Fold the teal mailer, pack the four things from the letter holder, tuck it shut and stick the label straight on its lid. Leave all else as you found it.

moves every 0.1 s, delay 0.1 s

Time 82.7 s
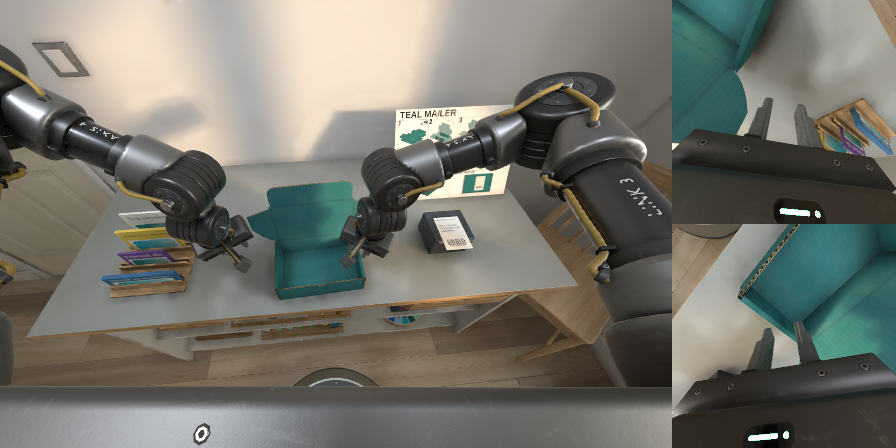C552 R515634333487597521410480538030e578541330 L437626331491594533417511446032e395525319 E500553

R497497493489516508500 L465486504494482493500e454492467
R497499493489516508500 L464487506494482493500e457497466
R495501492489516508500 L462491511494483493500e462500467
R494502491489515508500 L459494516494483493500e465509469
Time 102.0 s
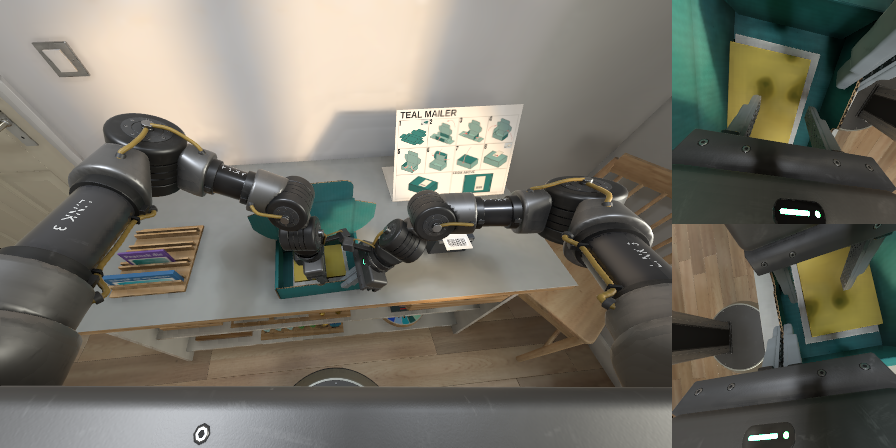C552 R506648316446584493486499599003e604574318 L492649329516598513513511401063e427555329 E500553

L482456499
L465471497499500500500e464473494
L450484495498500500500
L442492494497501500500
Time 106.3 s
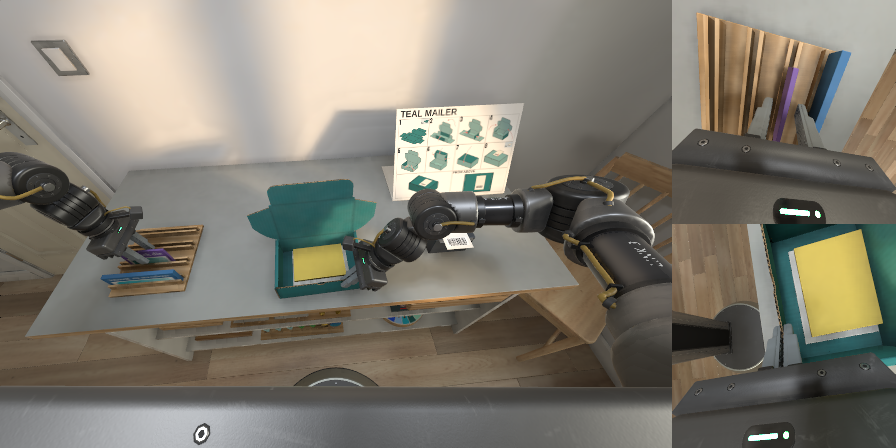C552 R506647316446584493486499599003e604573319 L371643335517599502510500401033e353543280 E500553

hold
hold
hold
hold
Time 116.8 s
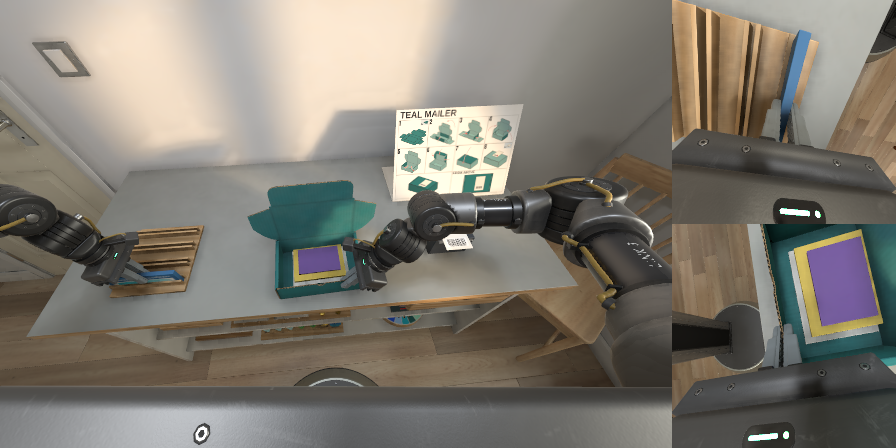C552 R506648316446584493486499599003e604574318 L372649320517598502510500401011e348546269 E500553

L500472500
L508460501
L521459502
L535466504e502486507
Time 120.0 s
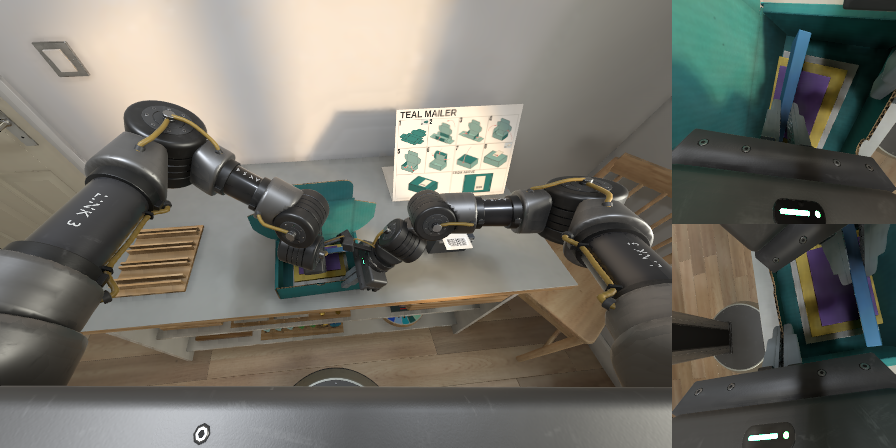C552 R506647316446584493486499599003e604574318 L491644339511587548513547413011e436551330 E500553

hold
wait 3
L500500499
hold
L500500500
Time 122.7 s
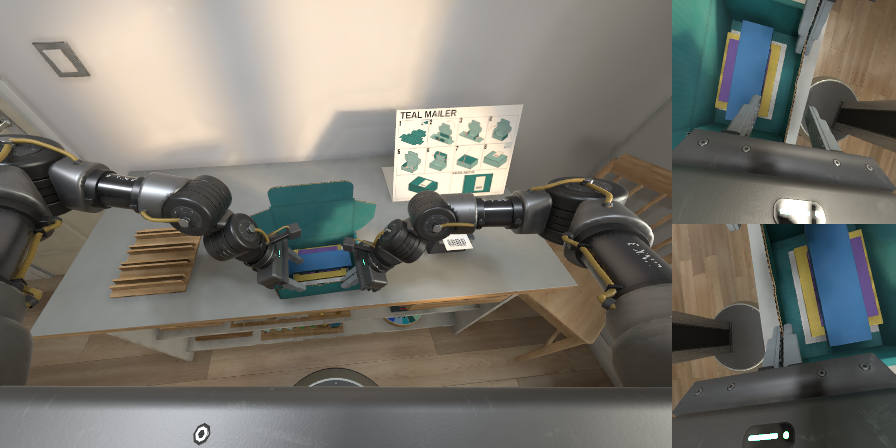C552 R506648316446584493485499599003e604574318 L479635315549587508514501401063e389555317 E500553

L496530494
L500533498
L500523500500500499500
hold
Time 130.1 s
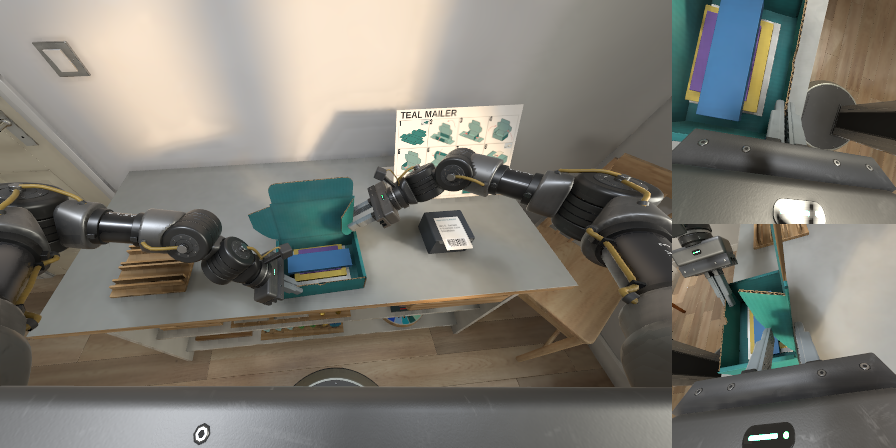C552 R512626353419557489487500599030e612569316 L478647313554584508514500401003e381569308 E500553

R521500460501500489500e526487486
R510506450501499486500e519489489
R495511449502499486500
R482515453502500486500
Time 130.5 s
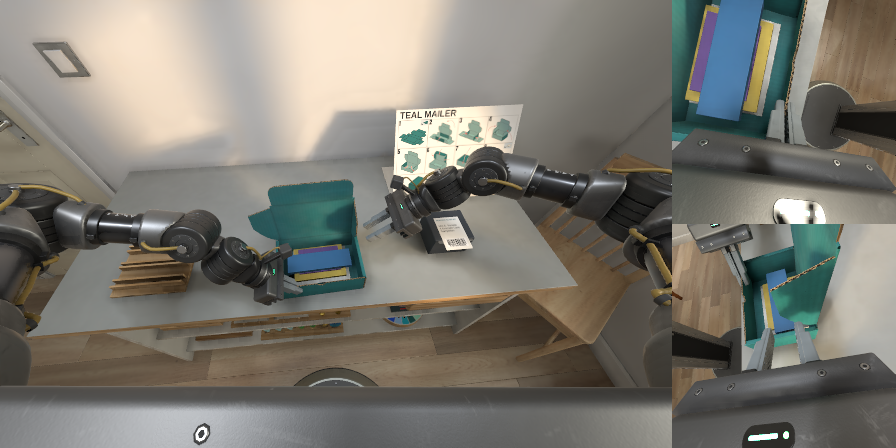C552 R521625342425566490487500599030e622564311 L477648313554584508514500401003e380569308 E500553

R470519458501500487500
R465521462501500488500
R470528470501499490500
R480534480501499493500
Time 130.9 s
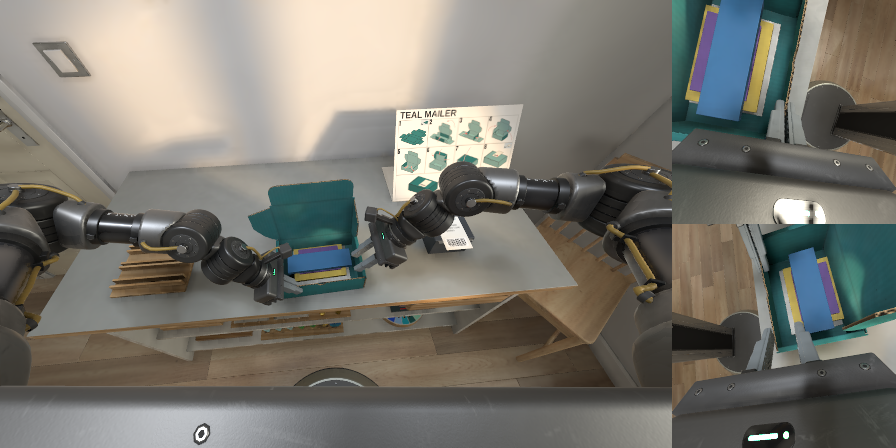C552 R513631324439579492487500599030e613566316 L478647313554584508514500401003e380569308 E500553

R491536491
R497532497e492519497
R500520500
hold
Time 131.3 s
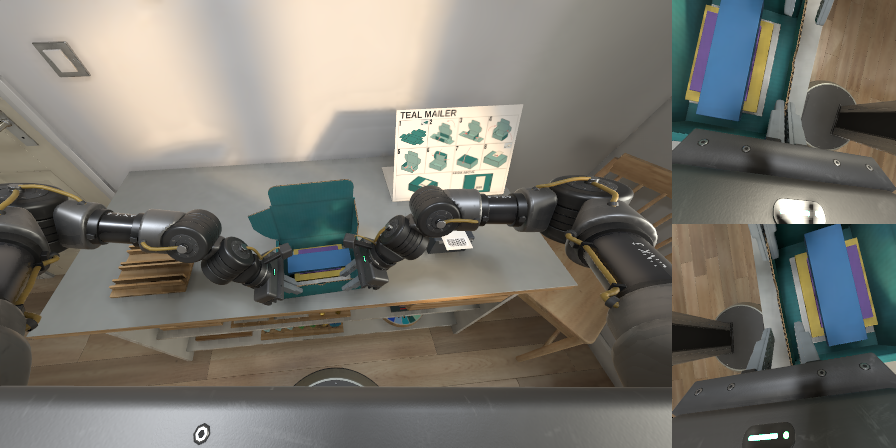C552 R506645316446584493486500599030e604574318 L478647313554584508514500401003e380569308 E500553

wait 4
R500500501
hold
hold
R500500501
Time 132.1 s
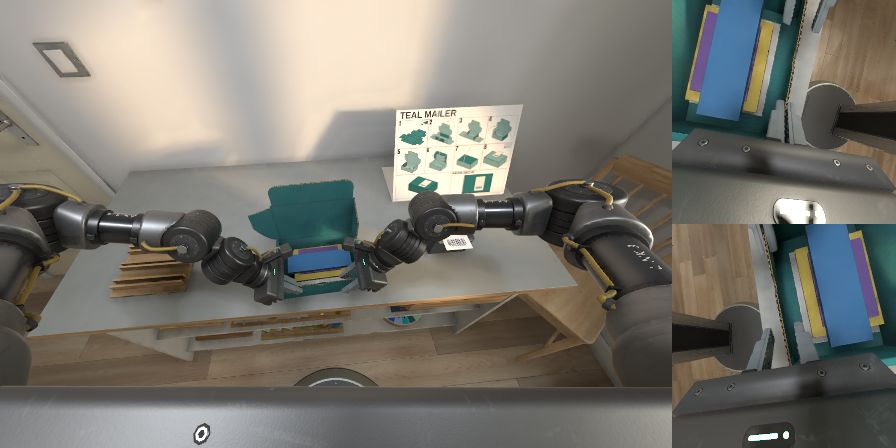C552 R506647316445584493486499599030e604575318 L478648313554584508514500401003e381569308 E500553

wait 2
R500500501500500500470 L500504500500500500540
L500504500500500500540
L500504500499500500540
L501503500500500500538
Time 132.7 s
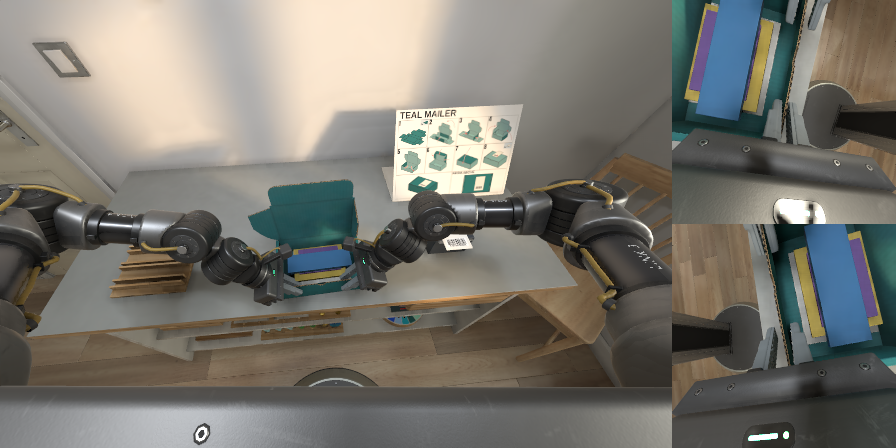C552 R506647317445584493486499599013e604575318 L477648313554584508514500401016e380569308 E500553

hold
hold
L499497499
L492484499
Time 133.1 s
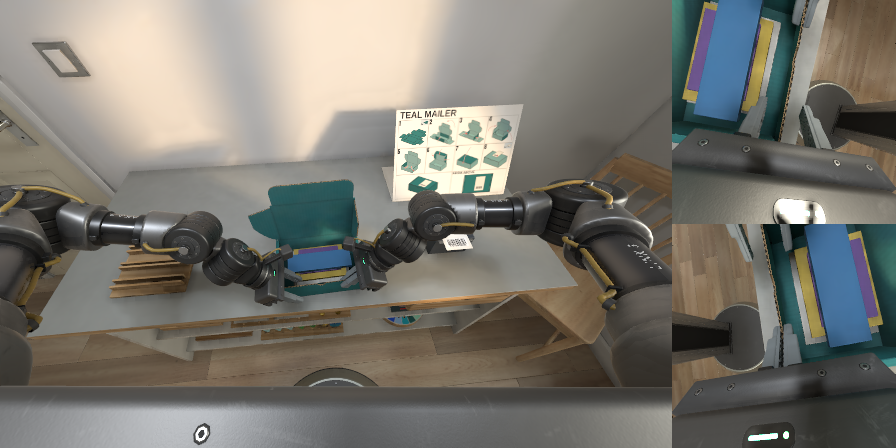C552 R506647317446584493486500599003e604575318 L478649313554584508514500401046e381570308 E500553

L484470499e484472496
R500500500500501500500 L477465503500500498500
L471469507500500495500
L463477515501500492500
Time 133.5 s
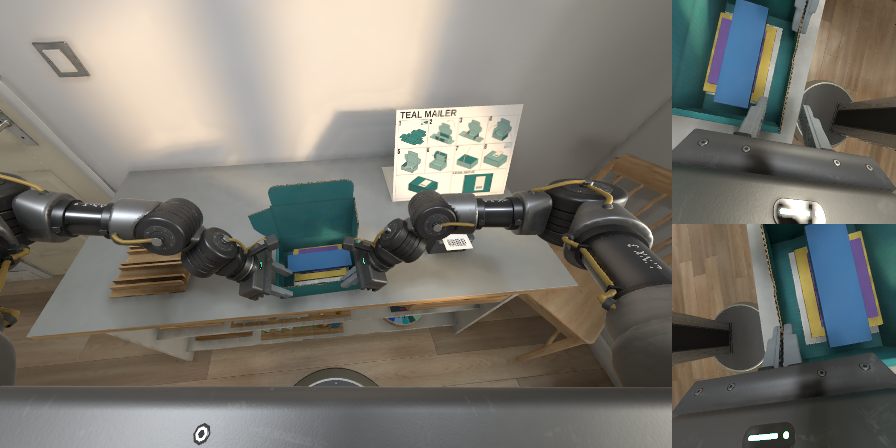C552 R506647317445584493486500599003e604575318 L471638313555583508514500401046e375561305 E500553

L457483522501500489500
L455488527501500487500
L457489530502500487500
R501502501500500499500 L464491537502500487500
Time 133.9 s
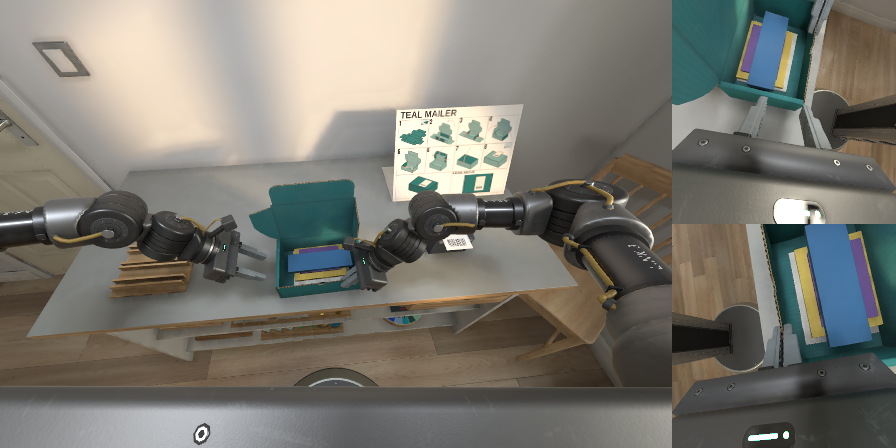C552 R506647317445584493487500599003e605575318 L454631322567574509514499401046e359557288 E500553

R501504501 L471494543502500487500e495499492
R502504502 L478497549502500488500
L482498553502500490500
L487499555501500493500
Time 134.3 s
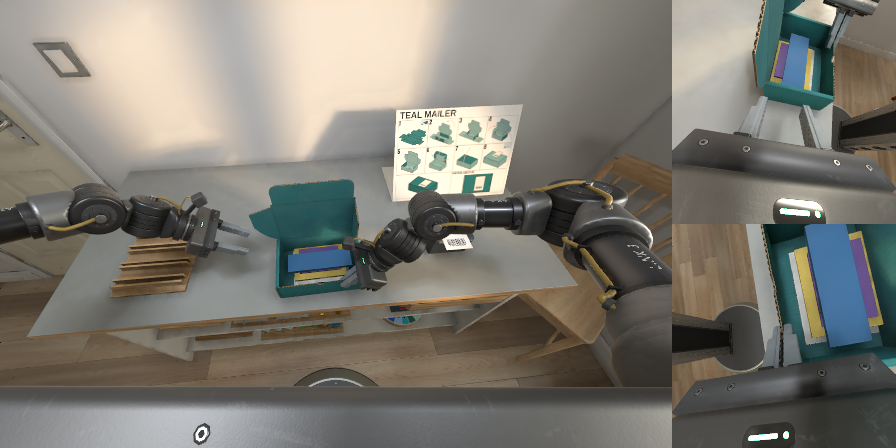C552 R506647317445584493487500599003e604575318 L443629339578561511514500401046e356557283 E500553

R502504501500500499500 L493500554
L508502545
L522505531
L528506512
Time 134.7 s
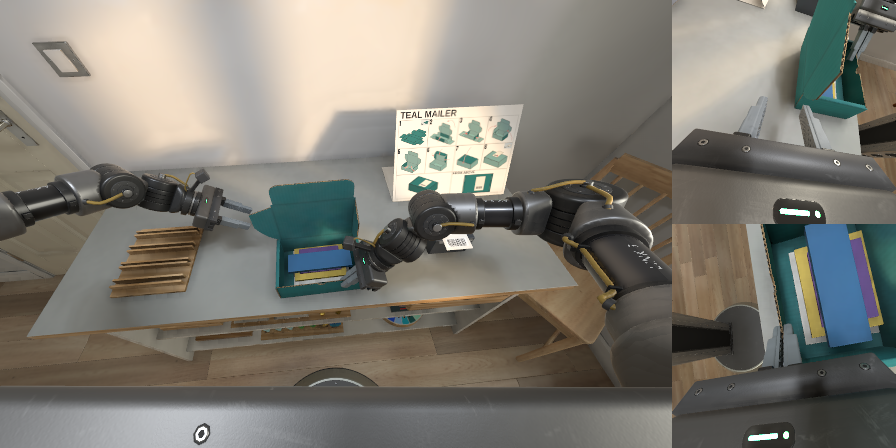C552 R506647317446584492487500599003e604575318 L442629358581557511514500401046e363559293 E500553

L524506495
L518505480500499500500e496503495
L514505472e491500490
L513503473e491501489
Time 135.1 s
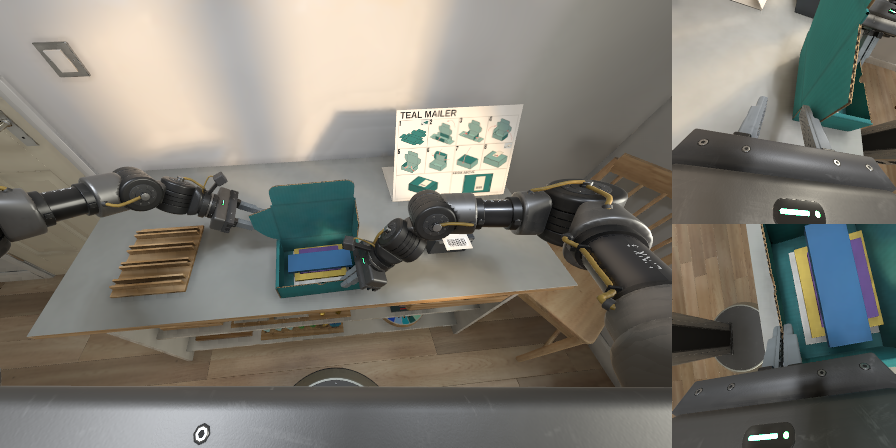C552 R506647317446584492487500599003e604575318 L450631357581558511514500401046e367562297 E500553

L516502479
R501504501500500499500 L521501484
L525500487
L525497493
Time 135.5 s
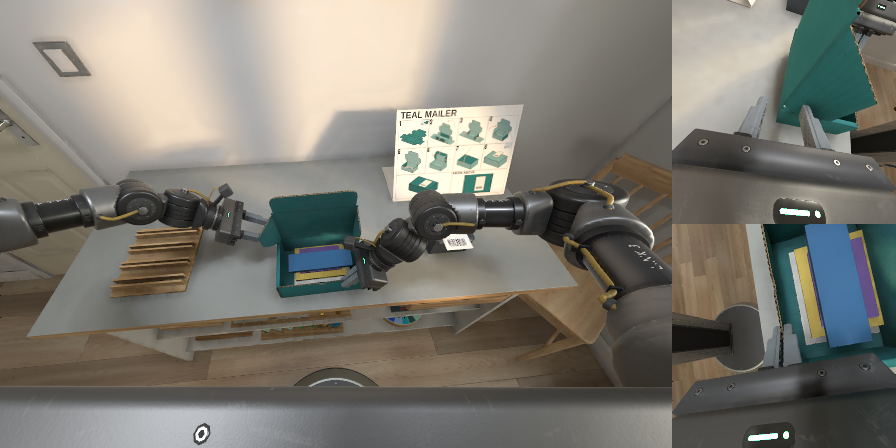C552 R507647317446584493487500599003e605575318 L456632348581558512515500401046e365562294 E500553

L524495497
L525493502
L527493504
L519496504
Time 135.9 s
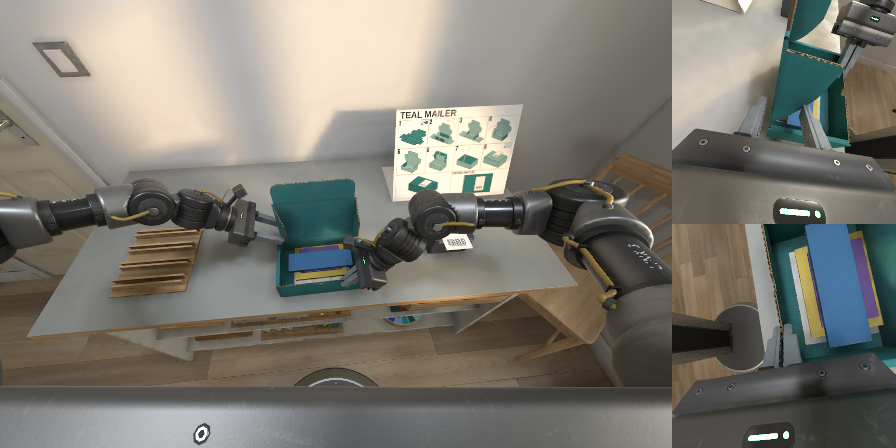C552 R506647317446584493487500599003e604575318 L465630346581558512514500401046e367564297 E500553

L509499502
hold
hold
hold
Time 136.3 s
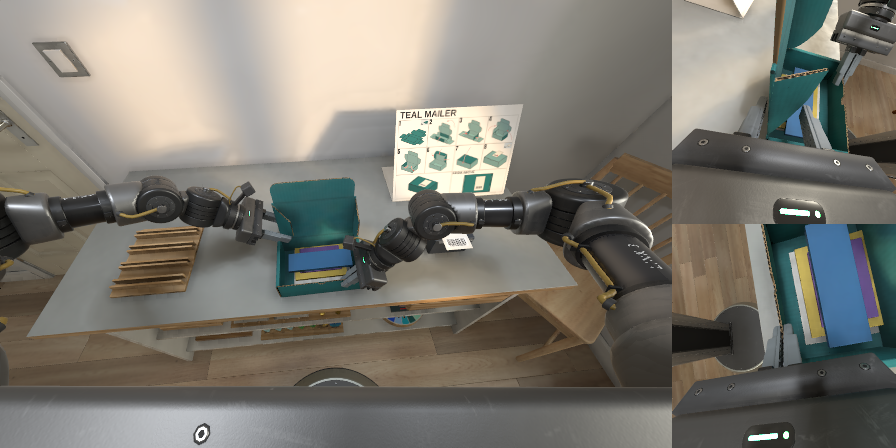C552 R506647317446584493487500599003e604575318 L470629347581558512514500401046e370564300 E500553

hold
L500500502500500500462
L500500503
L500500504
hold
L500500503
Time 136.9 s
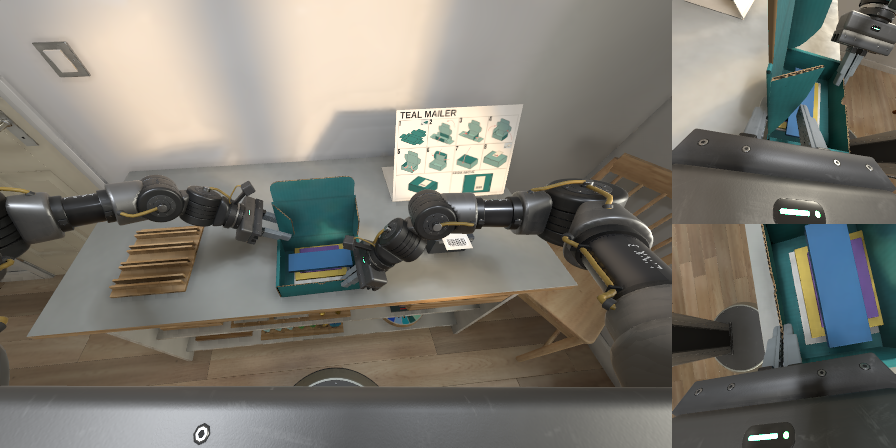C552 R506647317446584493487500599003e604575318 L469629347581557512514500401031e370564300 E500553

L500500502
L500500501500500500497
hold
hold
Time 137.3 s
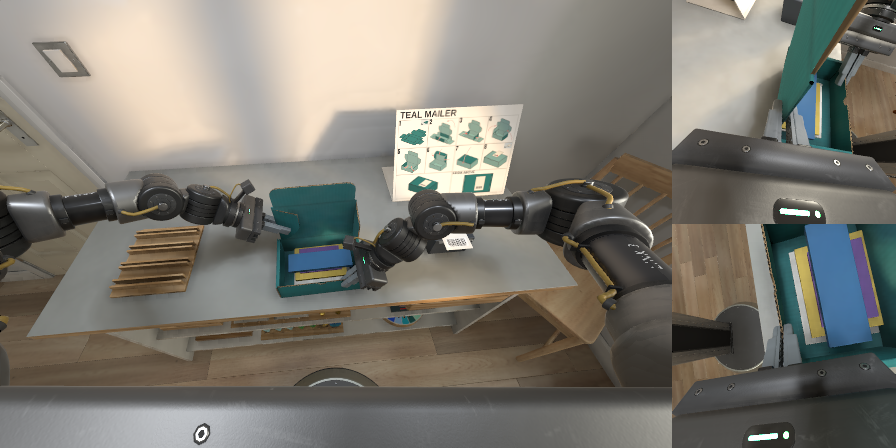C552 R506647317446584492487500599003e604575318 L469629348581558511514500401008e370564300 E500553

hold
L501501501499499500533
hold
hold
hold
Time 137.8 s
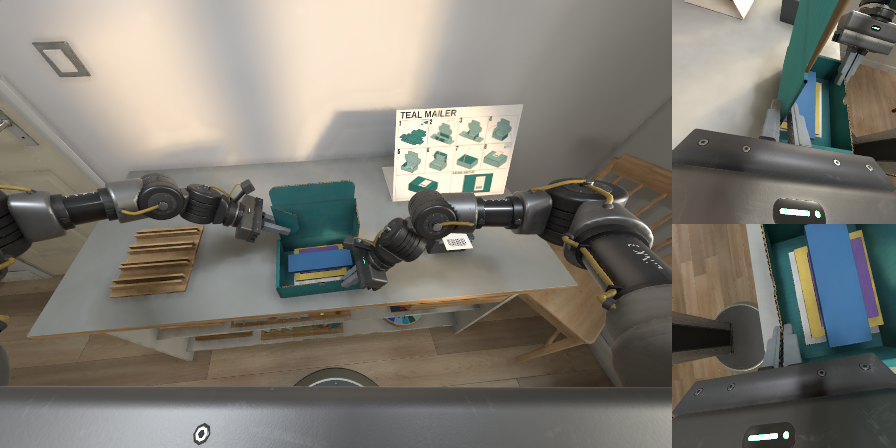C552 R506647317446584492486500599003e604575318 L469629348581557511513500401018e370564300 E500553

hold
hold
L500495501501499496500
L500485501501499489500
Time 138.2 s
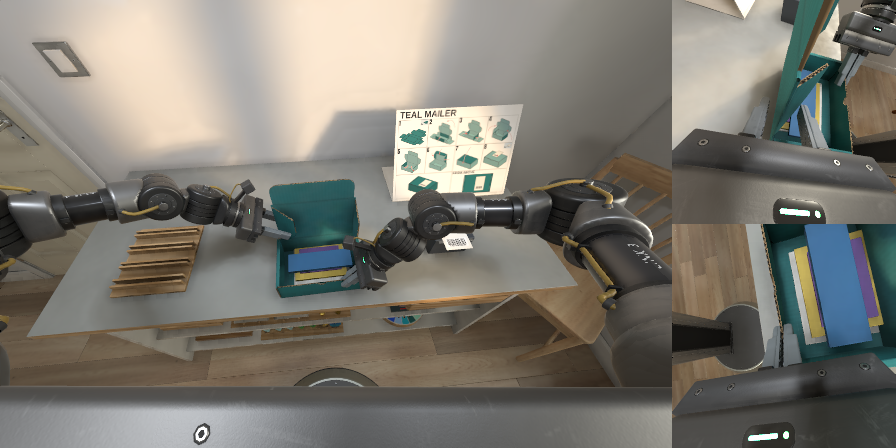C552 R506647317446584492487500599003e604575318 L469629348581557511514499401040e370564300 E500553

L499476502502499484500
L498473502502500481500
L499472502502500480500e491509486
L498473502502500481500
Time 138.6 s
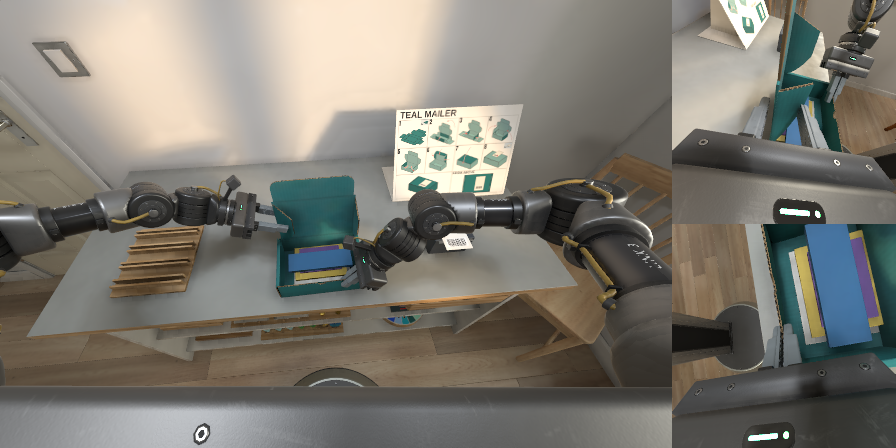C552 R506647317446584493487500599003e604575318 L469620349591538513515499401040e367567295 E500553

L498473502502500481500
L497473502502499480500
L498474502501499480500
L497474502502500481500
